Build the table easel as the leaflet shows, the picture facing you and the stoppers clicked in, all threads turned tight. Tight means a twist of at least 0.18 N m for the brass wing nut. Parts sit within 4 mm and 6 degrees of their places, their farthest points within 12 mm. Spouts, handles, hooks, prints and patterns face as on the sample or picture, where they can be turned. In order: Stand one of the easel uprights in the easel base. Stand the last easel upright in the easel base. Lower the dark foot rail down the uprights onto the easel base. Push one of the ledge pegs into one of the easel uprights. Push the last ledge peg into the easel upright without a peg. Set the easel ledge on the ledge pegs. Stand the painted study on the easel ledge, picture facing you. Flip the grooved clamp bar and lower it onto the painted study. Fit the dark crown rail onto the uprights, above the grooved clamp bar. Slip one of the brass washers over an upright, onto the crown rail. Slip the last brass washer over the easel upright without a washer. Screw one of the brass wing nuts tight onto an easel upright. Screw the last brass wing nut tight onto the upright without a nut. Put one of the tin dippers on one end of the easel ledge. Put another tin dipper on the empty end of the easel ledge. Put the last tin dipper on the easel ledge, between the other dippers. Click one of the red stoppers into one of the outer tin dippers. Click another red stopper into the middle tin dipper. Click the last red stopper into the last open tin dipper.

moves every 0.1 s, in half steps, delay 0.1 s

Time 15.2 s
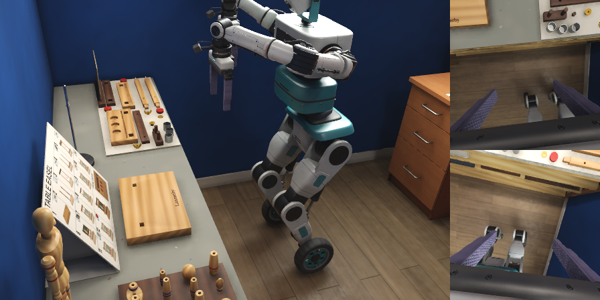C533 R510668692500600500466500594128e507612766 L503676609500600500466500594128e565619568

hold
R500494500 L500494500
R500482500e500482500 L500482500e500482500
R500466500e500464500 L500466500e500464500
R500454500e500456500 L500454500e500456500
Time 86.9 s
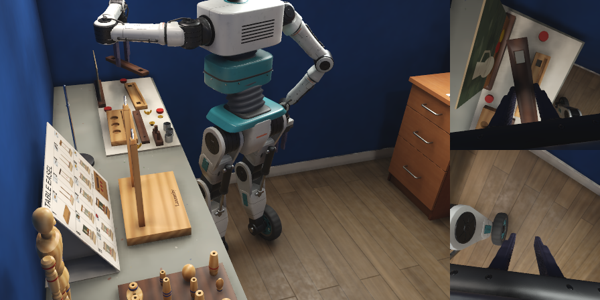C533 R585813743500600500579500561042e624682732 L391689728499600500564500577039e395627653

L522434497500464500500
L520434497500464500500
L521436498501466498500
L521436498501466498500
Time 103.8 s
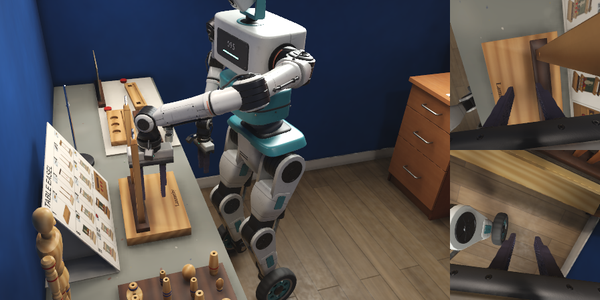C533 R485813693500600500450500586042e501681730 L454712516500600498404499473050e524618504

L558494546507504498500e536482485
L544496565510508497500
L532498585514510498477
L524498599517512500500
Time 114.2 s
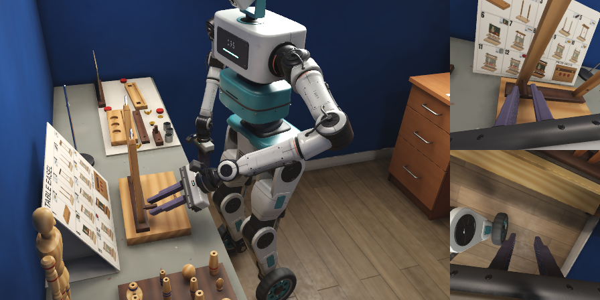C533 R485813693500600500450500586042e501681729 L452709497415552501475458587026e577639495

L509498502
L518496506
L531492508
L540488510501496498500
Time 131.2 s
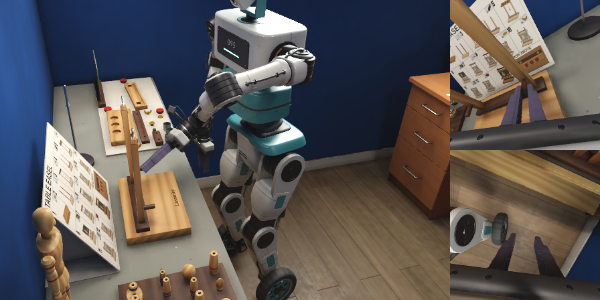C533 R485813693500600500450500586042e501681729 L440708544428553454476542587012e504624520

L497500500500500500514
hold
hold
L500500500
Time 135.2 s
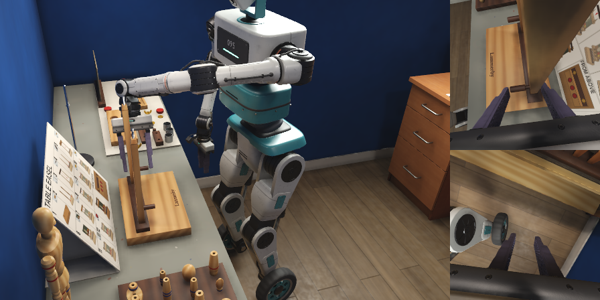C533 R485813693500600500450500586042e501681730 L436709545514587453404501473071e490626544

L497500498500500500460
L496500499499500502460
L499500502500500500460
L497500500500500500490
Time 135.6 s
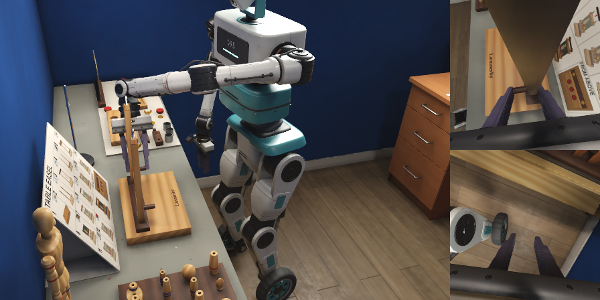C533 R485813693500600500450500586042e501681730 L436709544514587453404500472051e490626543

L497500500500500500490
L500500500500500500490
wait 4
L500500500500500500517
hold
hold
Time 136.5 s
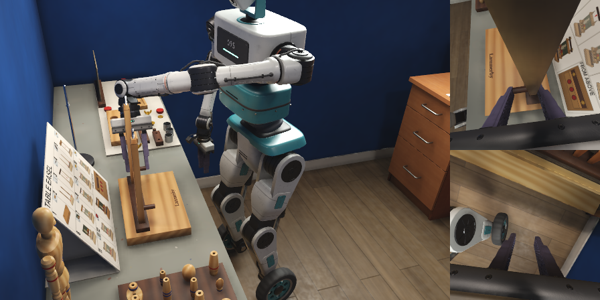C533 R485813693500600500450500586042e501681730 L436709544514587453404501472051e490626543

hold
hold
hold
L499500502
L498500506
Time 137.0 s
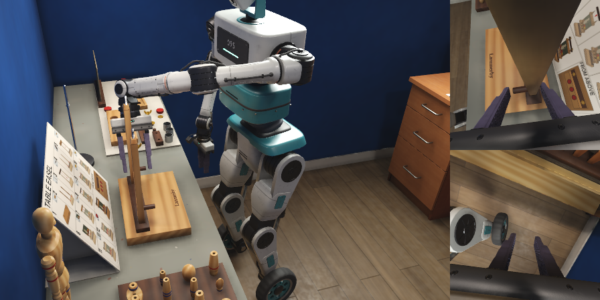C533 R485813693500600500450500586042e501681730 L436709544514587453404501472068e490626543

L495498514
L495496521
L494496525
L493498527
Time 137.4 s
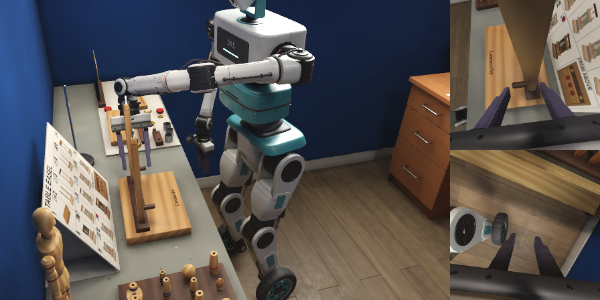C533 R485813693500600500450500586042e501681730 L435708547514587453404501472068e489626546

L495498524
L497498515
L497498508
L498500503
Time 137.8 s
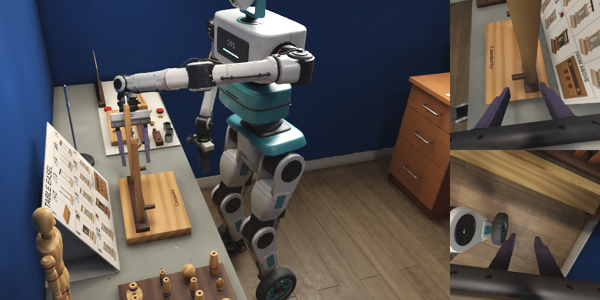C533 R485813693500600500450500586042e501681730 L434708552514587453404501472068e488627550

hold
hold
hold
B500500494
B500500483
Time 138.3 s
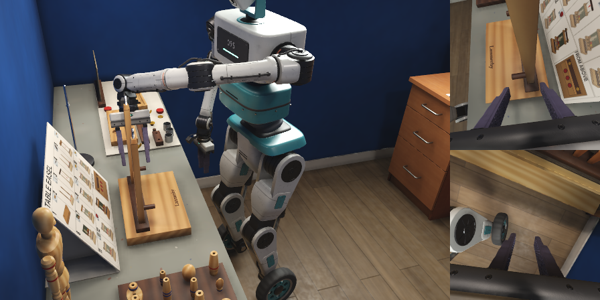C533 R485813693500600500450500586042e501681730 L433708552514587453404501472068e488627551

B500500472
L499500502500502500500 B500500461
B500500451
R502500501 B500500443
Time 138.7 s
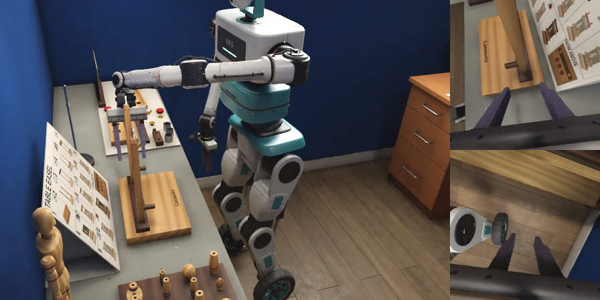C533 R491813698500600500457500590042e509681733 L428708561510587452402501481068e482627555

L500500503 B500500436
B500500430
B500500426
B500500425
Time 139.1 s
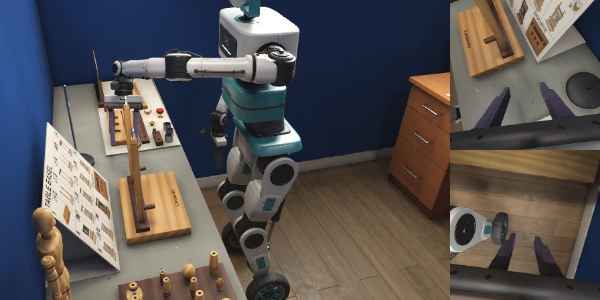C533 R505813707500600500475500597042e530681737 L417708585501587451400501500068e469627569

B500500425
B500500426
B500500429
B500500435
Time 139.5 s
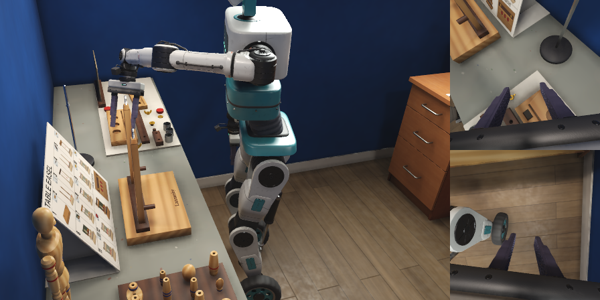C533 R524813713500600500498500600042e555681738 L410708616489587452403501523068e457627588

B500500442
B500500450
L498500499 B500500460
B500500471
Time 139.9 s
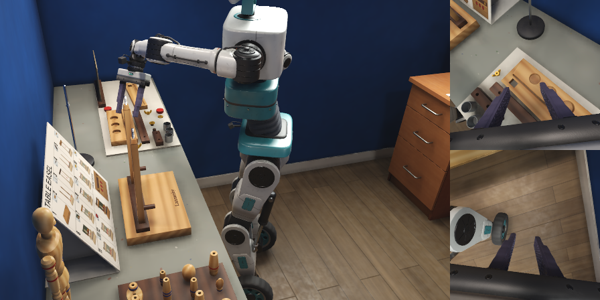C533 R540813716500600500517500599042e575681734 L410708640481587455409501541068e451627605

B500500482
L500500497 B500500492
R497500500
hold
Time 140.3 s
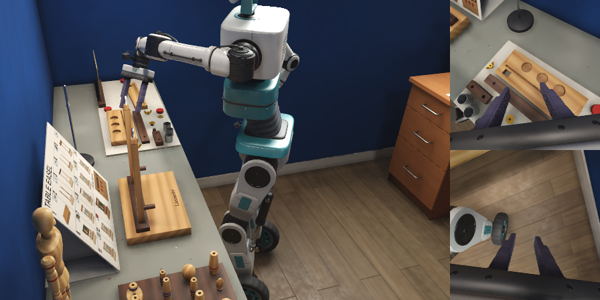C533 R546813716500600500523500597042e582681731 L411708649478587456412501547068e449627610

R500500500
hold
hold
L498502499503496500540
L497504498506492499540
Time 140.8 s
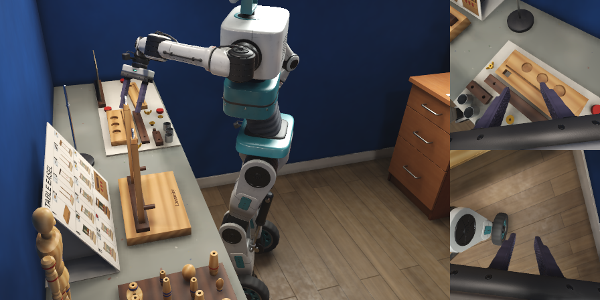C533 R545813716500600500523500597042e581681731 L411708648478587457412501547068e449627610

L496506495508488499540
L495508494513482499540
L493512492516476499540
L492514491518474499530
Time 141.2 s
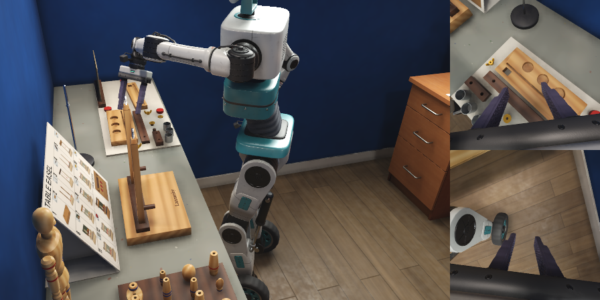C533 R545813716500600500523500597042e581681731 L410709648481590460408499540074e447627607

L490514490520472497500
L492512491520472497500
L492512491518472499500
L490512493518472499500
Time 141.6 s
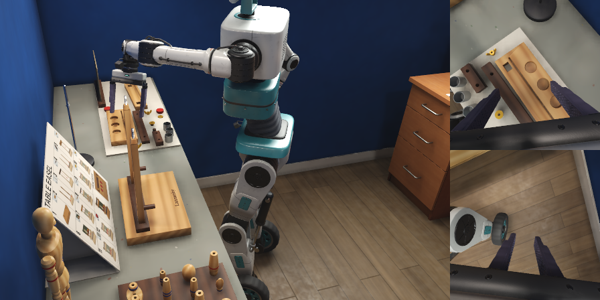C533 R545813716500600500523500597042e581681731 L408712645491595471402496517115e444628599

L489512492520472497500
L489512492521472498500
L489512492520474500500
L489510492518474499500
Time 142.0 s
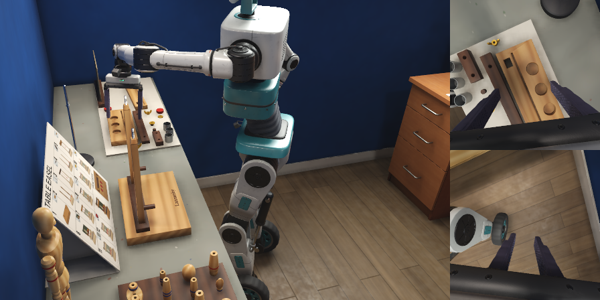C533 R545813716500600500523500597042e581681731 L405715644497599484400496494115e442630590

L489510494517476497500
L491508496514478498500
L495506496510484500500
L497504498507492500500
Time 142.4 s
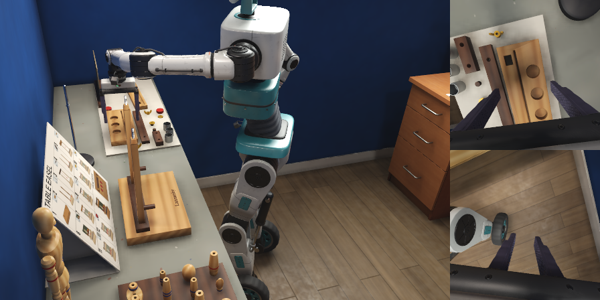C533 R545813716500600500523500597042e581681731 L403717642500600497403499475115e440632581

L498502499
hold
L500500500500500500500
hold
L500502500
L499512502
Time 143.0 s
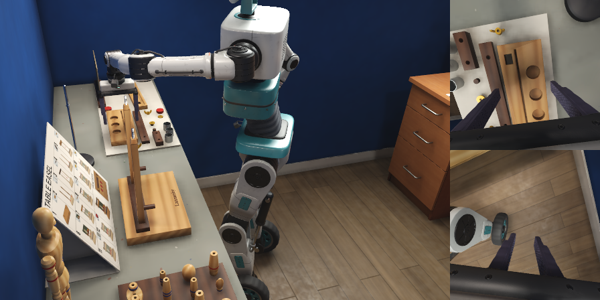C533 R545813716500600500523500597042e581681731 L403717642500600500404500472115e440632579

L499522502
L499528502
L497528500
L499522502
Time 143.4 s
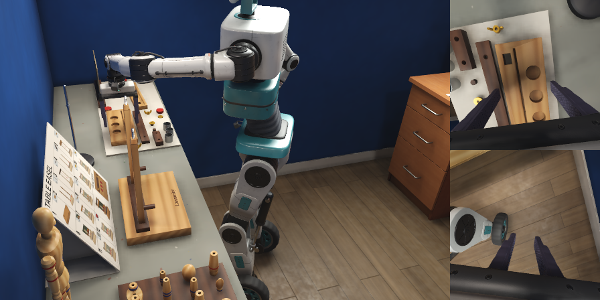C533 R545813716500600500523500597042e581681731 L402721642500600500404500472115e441634580

L499514502
L496508499
L492502497
L490500497
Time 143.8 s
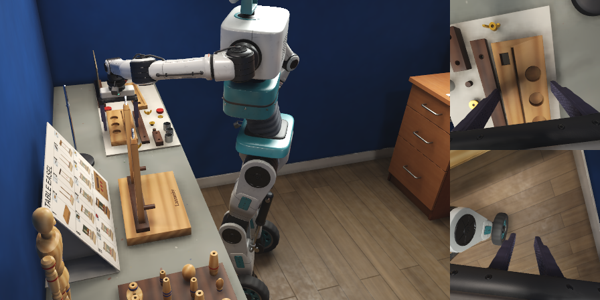C533 R545813716500600500523500597042e581681731 L402725642500600500404500472115e441637581

L490500497
L488500496
L488500496
L494500498
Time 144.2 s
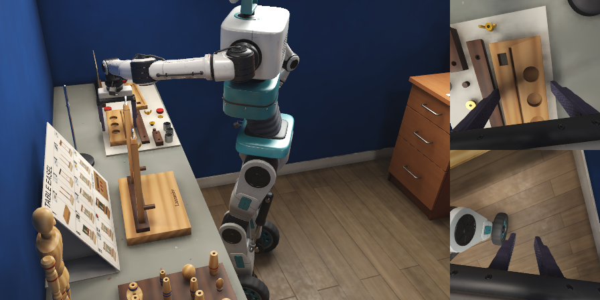C533 R545813716500600500523500597042e581681731 L400725642500600500404500472115e441637582

L500500500
L504500501
hold
hold
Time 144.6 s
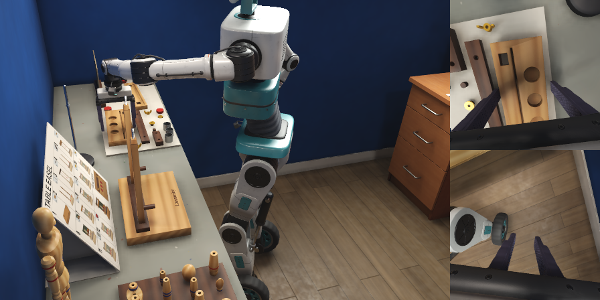C533 R545813716500600500523500597042e581681731 L400725641500600500404500472115e441637582

hold
L502502501
L502506501
L503512500
L503514500
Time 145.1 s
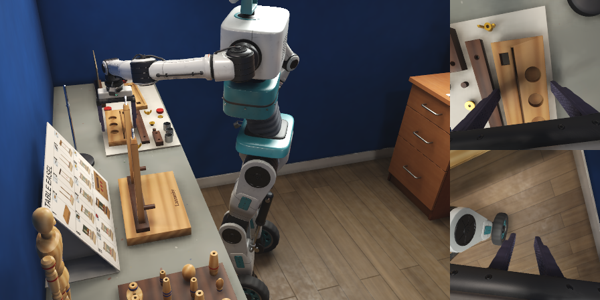C533 R545813716500600500523500597042e581681731 L400726641500600500404500472115e441637582

L502512501500502500500
L502510501
L502506501
hold
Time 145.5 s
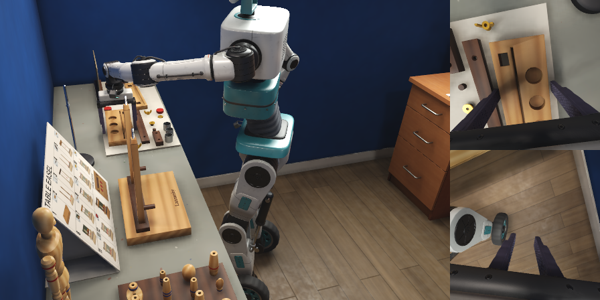C533 R545813716500600500523500597042e581681731 L400728641500600500404500473115e441639583

L500500500500500500460
L500500500500500500460
L500500500500500500460
hold
L500500500500500500460
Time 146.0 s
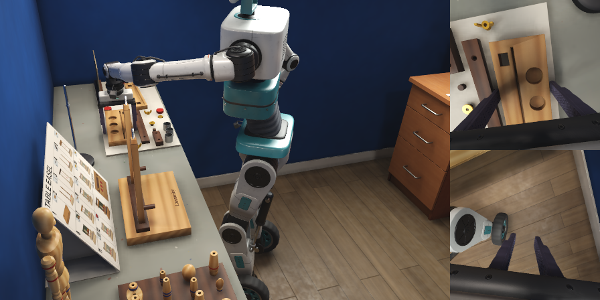C533 R545813716500600500523500597042e581681731 L400729642500600500404500473103e441639583

L500500500500500500490
L500498500500500500490
L500492500500500500490
L500484500
L499468502
R500500500 L502456501500498500500
